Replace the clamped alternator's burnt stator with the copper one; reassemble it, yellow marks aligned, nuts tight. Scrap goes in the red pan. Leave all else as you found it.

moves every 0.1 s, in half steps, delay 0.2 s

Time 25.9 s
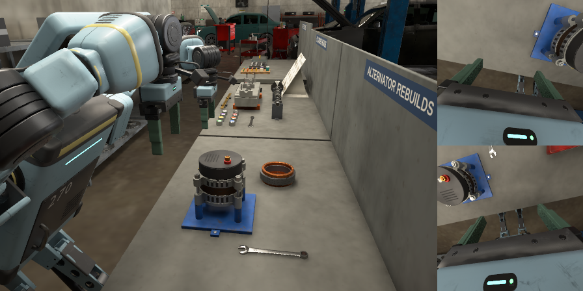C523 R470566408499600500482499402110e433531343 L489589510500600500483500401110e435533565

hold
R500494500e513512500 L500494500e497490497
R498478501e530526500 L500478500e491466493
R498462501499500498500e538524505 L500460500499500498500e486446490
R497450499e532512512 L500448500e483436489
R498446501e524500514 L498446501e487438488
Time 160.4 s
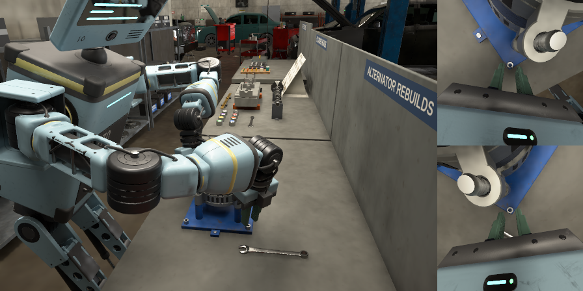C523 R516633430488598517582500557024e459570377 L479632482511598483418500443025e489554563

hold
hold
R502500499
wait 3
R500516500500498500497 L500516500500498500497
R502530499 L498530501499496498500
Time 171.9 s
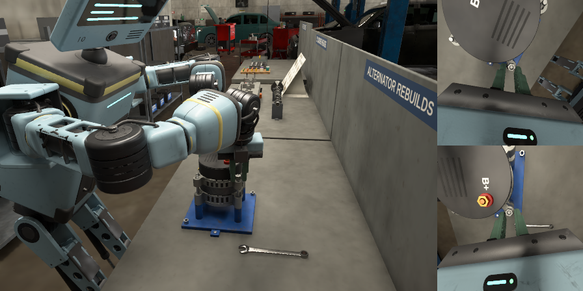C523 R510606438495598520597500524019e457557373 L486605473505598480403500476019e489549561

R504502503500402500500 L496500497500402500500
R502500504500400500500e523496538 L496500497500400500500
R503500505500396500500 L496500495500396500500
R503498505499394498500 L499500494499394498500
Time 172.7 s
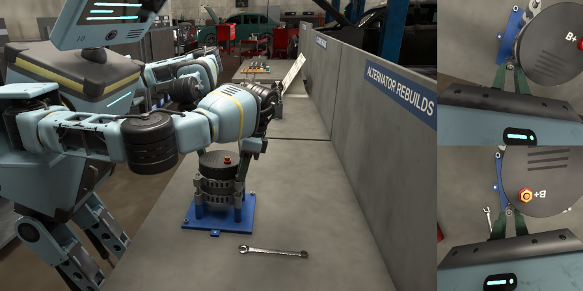C523 R511606440479598499496500600019e466556388 L484605472521598501504500400018e488541547

R500500496500590500500e484502468 L502500504500590500500e500508540
R499500494500604500500 L503500505500604500500
R497500495500604500500 L504500505500606500500
R498500496500602500500e474500459 L504500505500602500500
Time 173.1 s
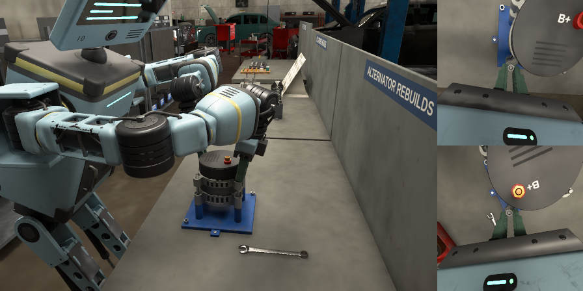C523 R511606439483598511557500582014e463557383 L485605472517598488443500418012e489543554

R498500496500600500500 L504500505502598499500
R496502497500598500500 L506500504502598499500e500518527
R496502497500598500500 L505500502500598500500
R497502499500598500500e477490471 L507500501500598500500
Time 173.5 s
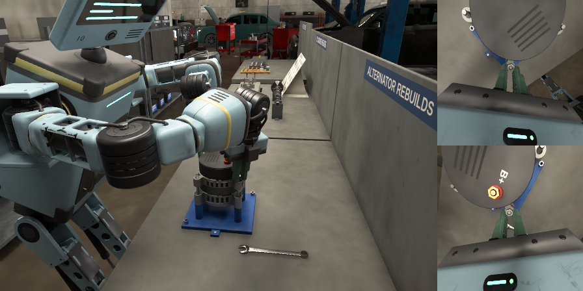C523 R510606438495598520598500522014e458557374 L485605473504598479402500478012e489548561

R497502499500598500500 L507500501502598499500
R497502499500576500500 L507500501499576498500e502508495
R500502500500538500500 L505500502499536498500
R500500500500510500506 L504500503502510499510
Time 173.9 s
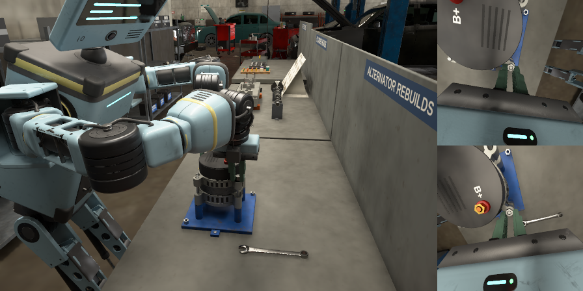C523 R509606438507598519594500465012e454556370 L486605473492598480407500535012e489552561

L504500503502500499507
L502500499
hold
hold
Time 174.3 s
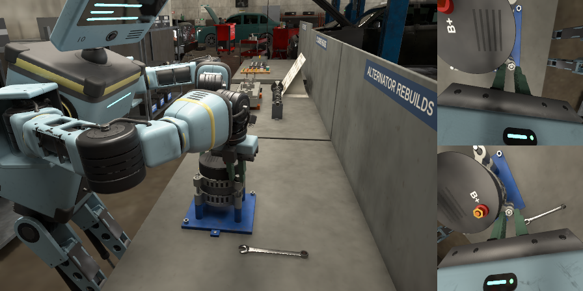C523 R509606438508598519592500461018e454556369 L487605473492598481408500539019e489552561

hold
hold
R503500501500460500500 L497500499500460500500
R504500500500418500500 L494500501500420500500
R504500500500402500500e518504523 L494500501500402500500
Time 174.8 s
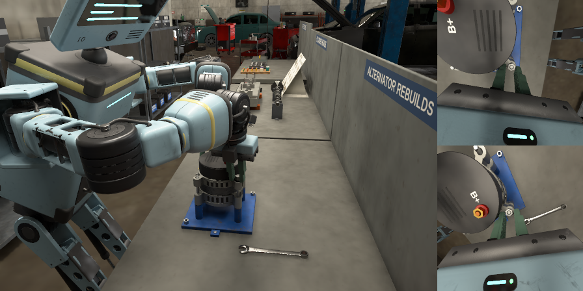C523 R509606438506598520596500471018e454556370 L486605473494598480404500528019e489551561

R505500502500402500500 L495498498499402498500
R505500502500400500500 L495498498500400500500
R504502503498400501500e526502536 L495502498498400501500e499478476
R504500503499400498500 L496500497498400501500
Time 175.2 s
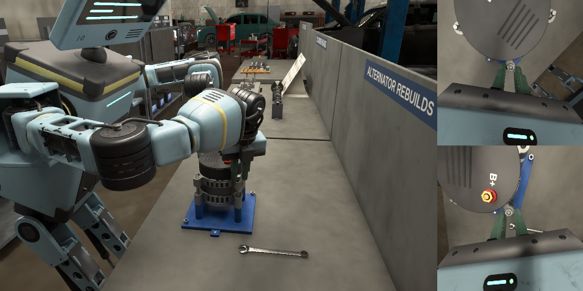C523 R510606438491598519590500543018e459558376 L485605473509598482410500457019e489547560

R502498504500400500500 L496500497500400500500
R503498505500396500500e522494540 L497498495500396500500e500480453
R503500505500394500500 L499500494500394500500
R502500504499408498500 L500500496500408500500
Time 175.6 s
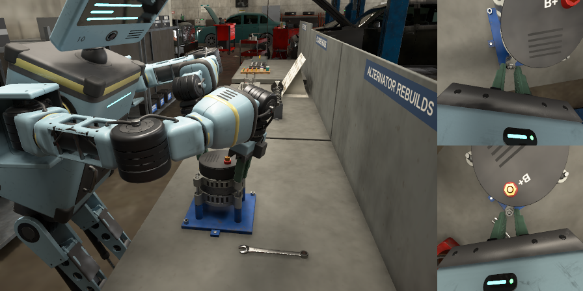C523 R511606439480598508536500593018e464557384 L484605472519598492463500407019e489543552

R499502503500450500500 L499500498500448500500
R500500500500502500482 L500500500500500500481e500496504
R499500498500556500500e490496480 L501500502498558501500e498500528
R500500496502592499500 L500500504500594500500
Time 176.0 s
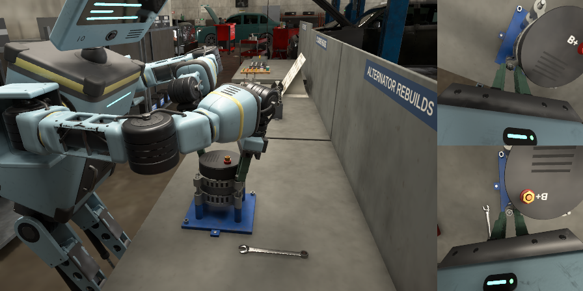C523 R511606440479598501505500600013e466557388 L484605472521598500495501400014e488541547

R498500496500606500500 L502500504500606500500
R498500496500604500500e476500460 L502500504500604500500
R498500496500602500500 L504500503500602500500
R496500497500600500500 L504500503500600500500e499516530
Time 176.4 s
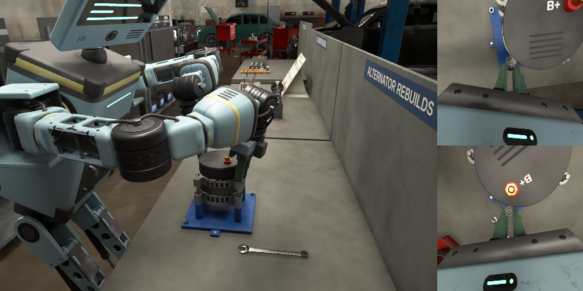C523 R511606439484598514566500575012e462557380 L485605473516598486434500425012e489544556

R496500497500598500500 L503500501500598500500
R497500499500598500500 L504500500500598500500
R496500500500598500500e478490473 L504500500500600500500
R496500500500598500500 L504500500500598500500
